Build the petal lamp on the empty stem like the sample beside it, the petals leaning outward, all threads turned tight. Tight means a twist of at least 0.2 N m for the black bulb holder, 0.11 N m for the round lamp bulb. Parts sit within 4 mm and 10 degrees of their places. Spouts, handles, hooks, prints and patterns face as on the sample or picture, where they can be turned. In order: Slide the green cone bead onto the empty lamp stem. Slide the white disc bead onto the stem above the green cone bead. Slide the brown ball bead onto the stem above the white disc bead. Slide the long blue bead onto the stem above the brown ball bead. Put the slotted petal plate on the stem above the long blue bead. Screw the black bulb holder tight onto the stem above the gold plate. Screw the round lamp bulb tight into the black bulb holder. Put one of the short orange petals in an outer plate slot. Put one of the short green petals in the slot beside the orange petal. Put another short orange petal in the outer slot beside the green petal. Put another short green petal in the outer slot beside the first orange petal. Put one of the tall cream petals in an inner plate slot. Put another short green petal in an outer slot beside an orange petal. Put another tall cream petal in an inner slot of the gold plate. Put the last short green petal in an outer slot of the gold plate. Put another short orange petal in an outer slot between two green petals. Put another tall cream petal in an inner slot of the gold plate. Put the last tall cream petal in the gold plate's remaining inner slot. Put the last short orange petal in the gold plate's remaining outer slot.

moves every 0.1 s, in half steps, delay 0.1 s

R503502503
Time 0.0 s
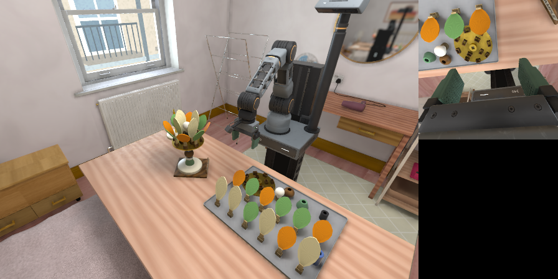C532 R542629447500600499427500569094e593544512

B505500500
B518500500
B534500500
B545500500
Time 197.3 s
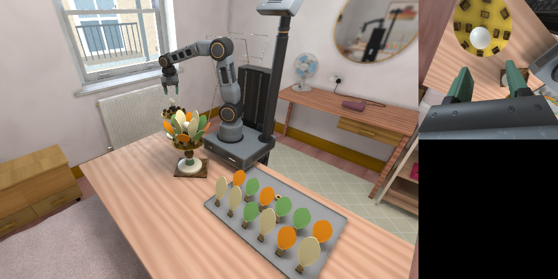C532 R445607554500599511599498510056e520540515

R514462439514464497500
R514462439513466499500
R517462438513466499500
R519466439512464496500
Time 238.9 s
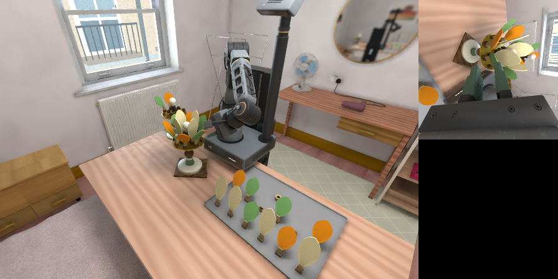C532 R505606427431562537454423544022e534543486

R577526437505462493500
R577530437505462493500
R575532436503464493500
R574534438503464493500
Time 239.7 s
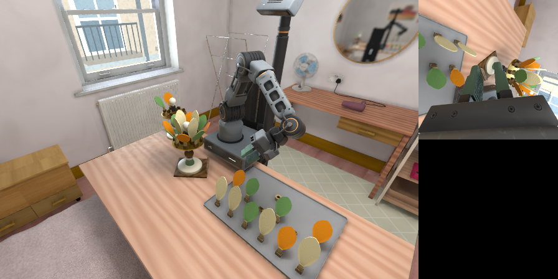C532 R539620401426567500433426505022e548551471

R567556440505462491500
R563562440505462493500
R563564440503462493500
R562566442503462493500
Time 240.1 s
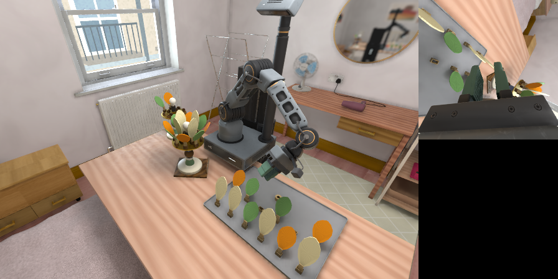C532 R553632388432571483431430483022e555558464

R562568442503462493500
R562568442503462493500
R562566444505464493500
R560566443505464493500
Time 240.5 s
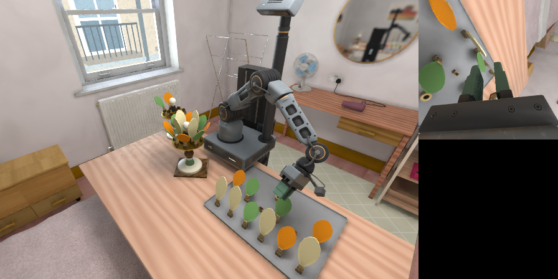C532 R568646376443575467436434462022e561568456

R551562449503466493500
R535554458503474493500
R516542468501484496500
R498534476
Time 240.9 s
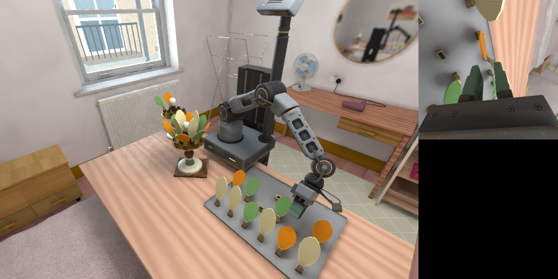C532 R578658367454578458443438446022e565577451

R490522486499498497500
hold
hold
R500500500
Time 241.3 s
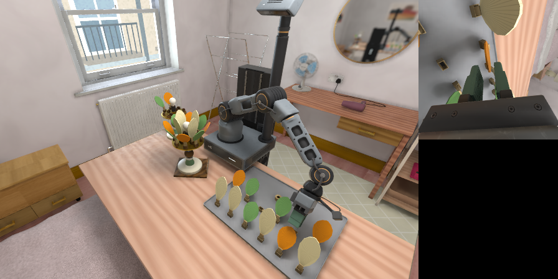C532 R577662364456579457443438446022e564578449

hold
R497506497
R490514492
R484524485
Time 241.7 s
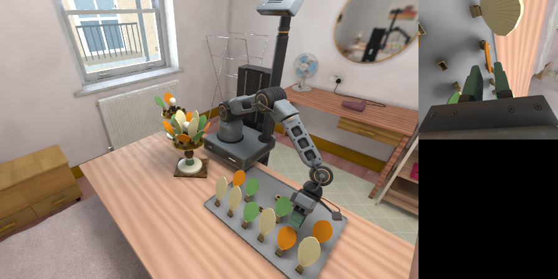C532 R576663363456579457443438446022e564580449

R479534482
R477538481
R479536482
R483530483498500499494
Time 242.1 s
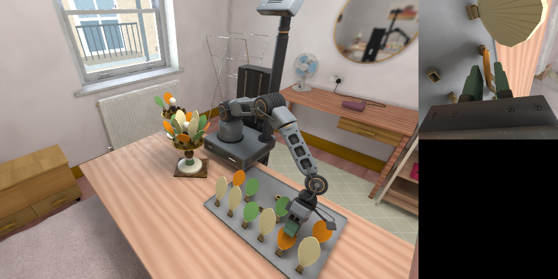C532 R571671359456579457443438446022e563585445

R488522487
R492512493
hold
R500500500500500500494
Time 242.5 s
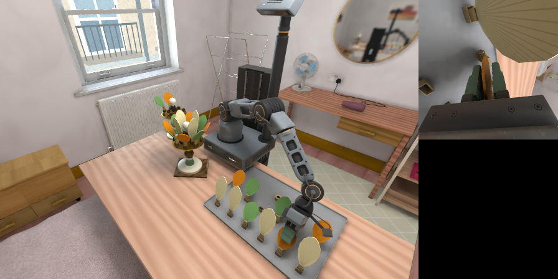C532 R569674357456578456443438446016e562588443

hold
R500498500500500500497
hold
R499500502500500500497
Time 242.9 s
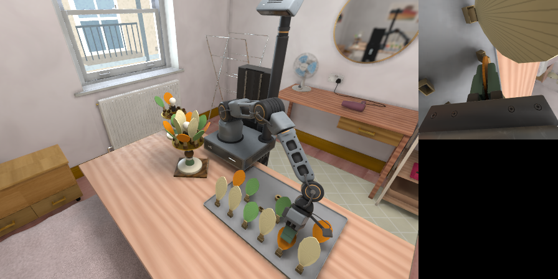C532 R569674357456578456443438446004e562588443

hold
hold
R500492500
R500482500
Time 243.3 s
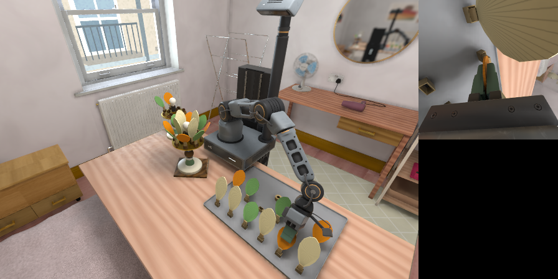C532 R570674357456579456443438446002e562587443

R500468500499500502504
R499460502
R496450499498502499500
R489444496496506499500
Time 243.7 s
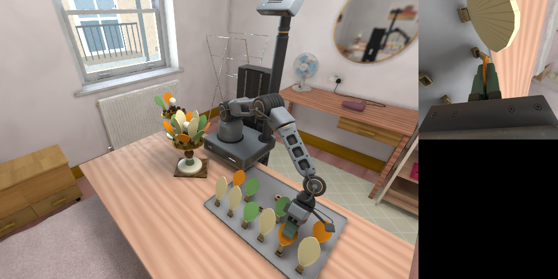C532 R569665357455578456443437447002e561583445

R474432488494512500500
R462418482489518502500
R455410477487520501500
R455410479485520501500
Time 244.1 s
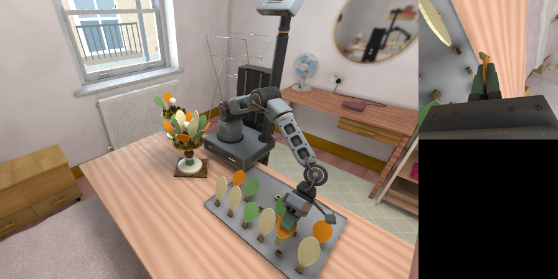C532 R562648354450575456438434459002e557576447

R452418493487522501500
R446426508489526500500
R436432527489530500500
R430438544489534500500
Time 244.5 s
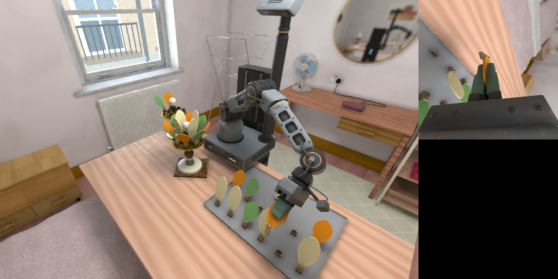C532 R550631355442571460431431477002e552569451

R427444558491538501500
R427450564493538502500
R427456571493538502500
R427460575493538502500
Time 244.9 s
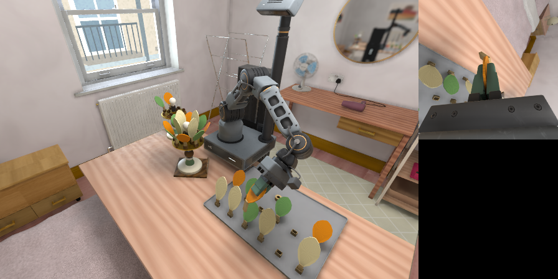C532 R534620369432568472429430502002e546558460

R426462577493538502500
R428466578495538502500
R429468582496538500500
R431470583496538500500
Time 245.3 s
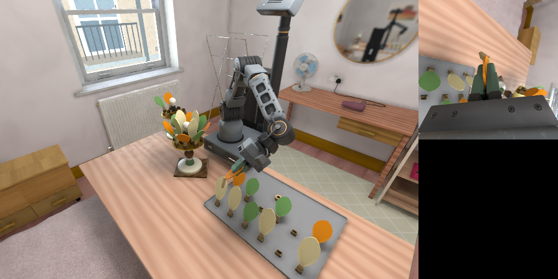C532 R518612386426567489433430525002e540550470

R431472583496538500500
R431474583496538500500
R432474585496538500500
R434474586497538501500
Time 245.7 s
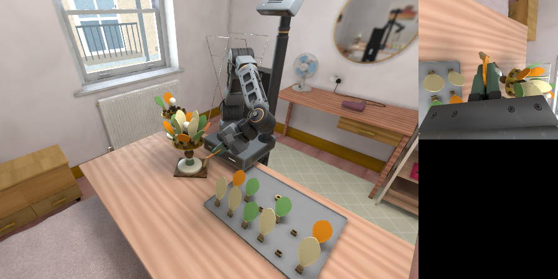C532 R503606404426567507443432546002e534545480

R434476586497536501500
R434478586496536500500
R434478586496538500500
R436478585496538500500
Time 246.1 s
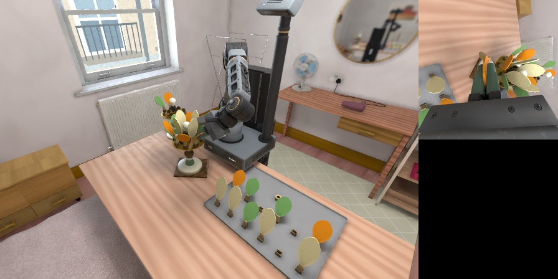C532 R488601423430567525458433562002e530541491

R436480585496536500500
R435480587496536499500
R435480587496536499500
R437482588497536501500
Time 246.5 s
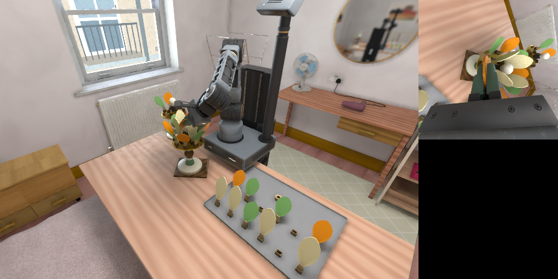C532 R474597442440569541476436573002e529540499

R438484586496536500500
R438484586496538500500
R437484588496538499500
R439486588496536499500
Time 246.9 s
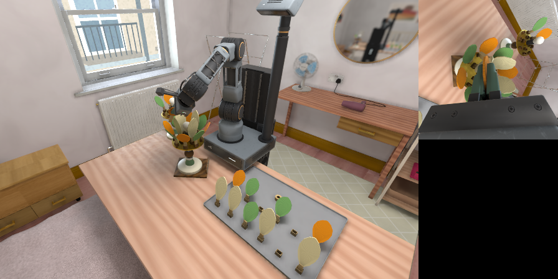C532 R461593461453570553498439579002e529539504

R440488586494536498500
R440488586494538498500
R442490587496538499500
R444494588496538499500
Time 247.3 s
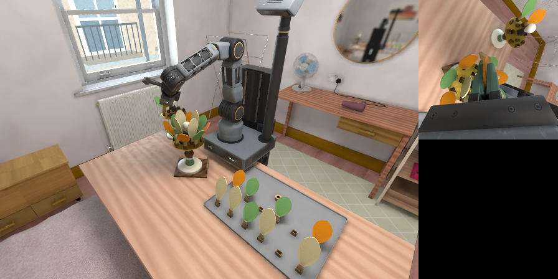C532 R448591480471573561519442579002e526540504

R444496588494536498500
R444498586494536498500
R448502587494536498500
R450506588493536495500
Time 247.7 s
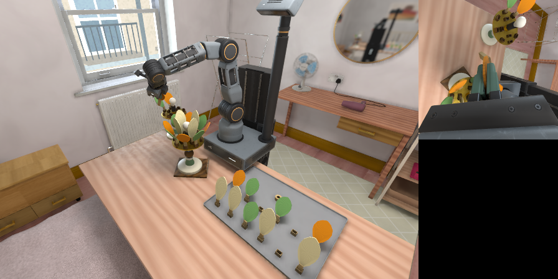C532 R437590499490577563540445573002e518541503

R453510587493536495500
R455516586493536495500
R460522585491536495500
R465528587490536492500
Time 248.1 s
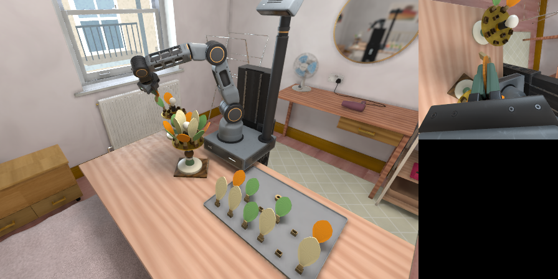C532 R427593518510581558557447563002e505544504

R474540586490534492500
R482550583488534491500
R489556581488534491500
R493562581486532491500
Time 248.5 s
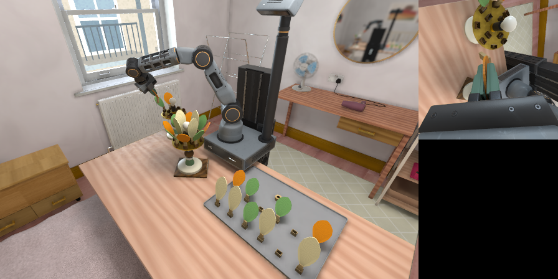C532 R423603537530584545568448551002e492550511

R494566579486530491500
R495564577486530491500
R494556566488526491500
R497546552490520492500
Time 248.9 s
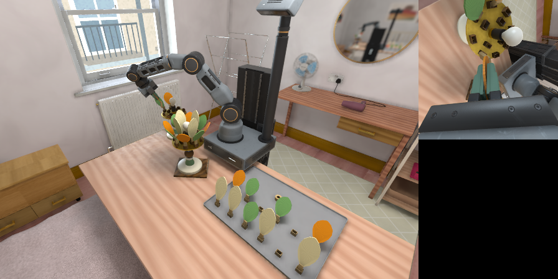C532 R422617553545585528575447541002e481559521

R500536530495512496500
R500528511498506499500
R499516502
hold
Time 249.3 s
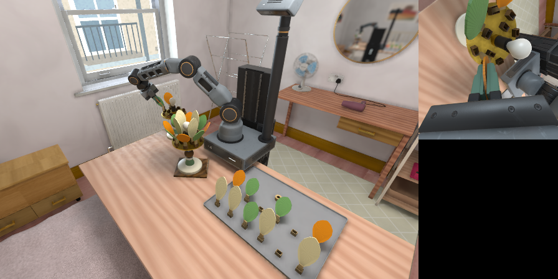C532 R422623557548585523576447537002e478563524

hold
hold
R500508500500498500500
R497516501499498502500
R497518501
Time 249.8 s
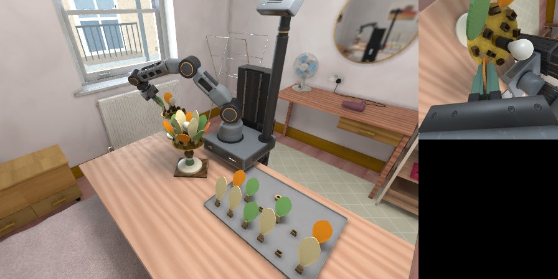C532 R421625557547585524576447538002e477563524

R500518500
R500518500
R500516500
R500516500
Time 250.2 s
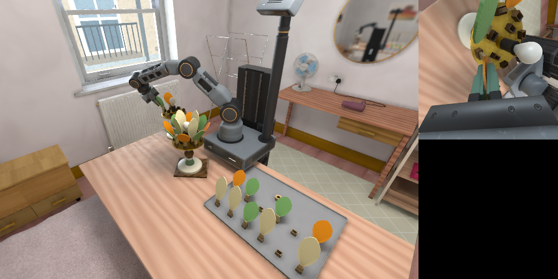C532 R421629558547585523576448538002e477564524

R500514500
R500510500
hold
hold
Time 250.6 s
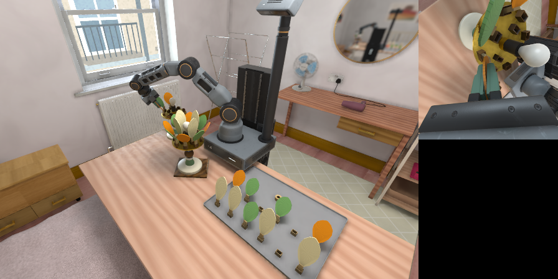C532 R421631558547585523576448538002e476565524

R500500500500500500520
hold
hold
hold
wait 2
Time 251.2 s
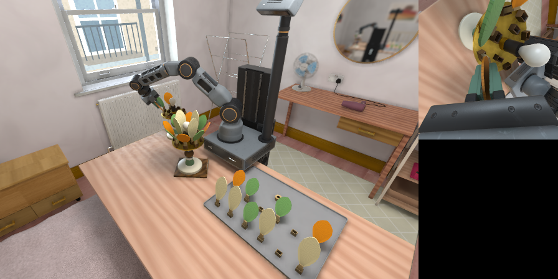C532 R421631558547585523576448538017e476565524

hold
hold
R501498498
R493484495
R482468491
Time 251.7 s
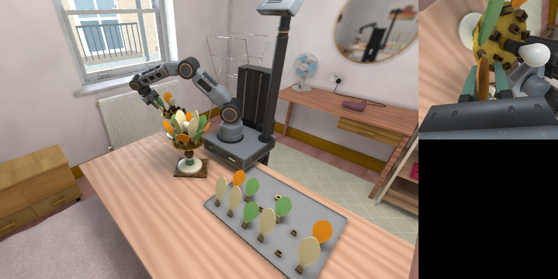C532 R421630557547585523576448538022e476565524

R471450485
R467438481500498500500
R474442478500496500500
R488454474502490501500
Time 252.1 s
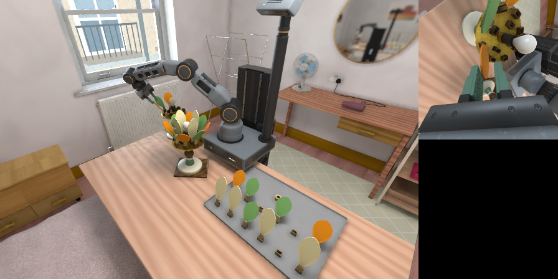C532 R414618553546585524576448539022e474567522

R506458462502480501500
R520458446500472500500
R528454436501466498500
R532452433503464499500
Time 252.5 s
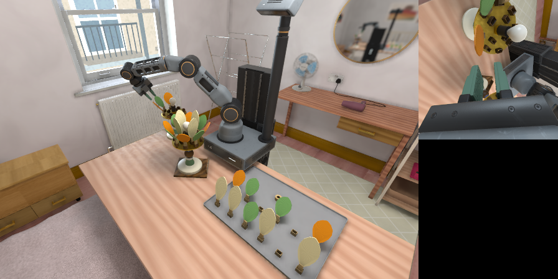C532 R418608542541585534566447553022e481558515

R532452431502462501500
R532454431500462500500
R538460433500462500500
R544468433502462501500
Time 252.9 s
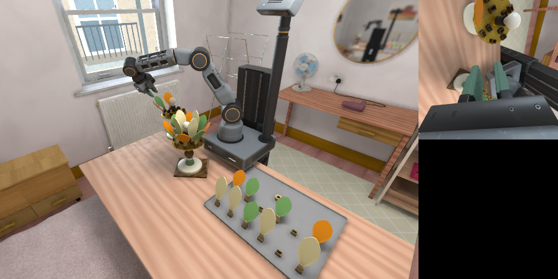C532 R425599527529585545549447569022e495548508

R552474436502462501500
R555480437500462500500
R559486439500464500500
R564492438502464501500
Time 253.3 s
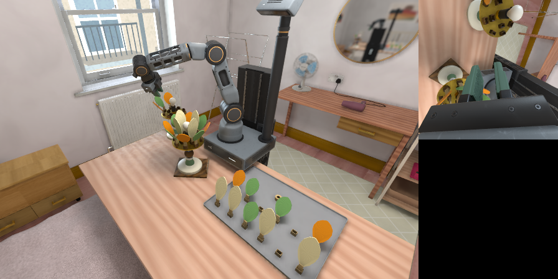C532 R437594513514584552527446580022e513542505

R568496438502462501500
R570498439500462500500
R572502439500464500500
R574506440502464501500
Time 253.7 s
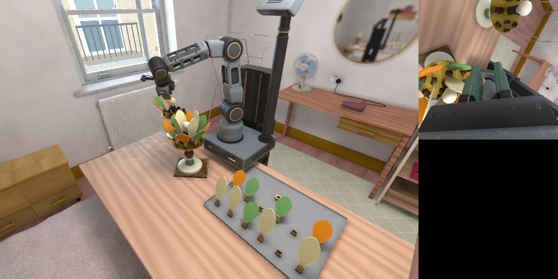C532 R453594500497583555504445583022e530539508

R577508441502462501500
R580510440500462500500
R582512441500464500500
R582514441500464500500
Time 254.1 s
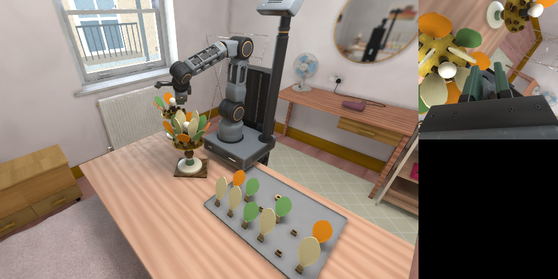C532 R470596487480582553481443580022e541540518

R584516442500462500500
R586516441502462501500
R586518441502464501500
R584520440500464500500
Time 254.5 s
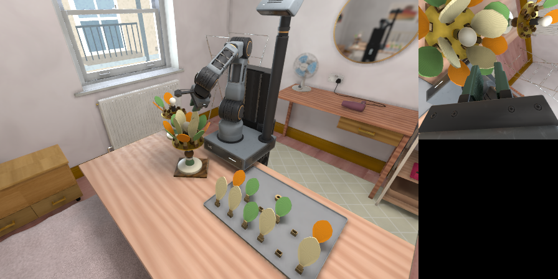C532 R489599474464581546459442570022e539542527

R584522440500464500500
R584524440500462500500
R583526439502462501500
R583526439502462501500
